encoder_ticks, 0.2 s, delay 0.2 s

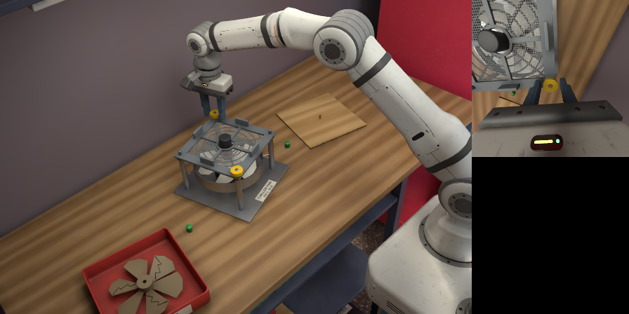R joints -14 44 65 0 71 -95, 707 164 150, 0 0 -100, 95 33 0, 38. Torso joints 481. Camera -188 773 941, 60 -44 -66, -66 -75 -9
1887,2545,2786,2050,2860,969,38,481

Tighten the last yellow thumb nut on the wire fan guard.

1887,2545,2786,2050,2859,971,20,481
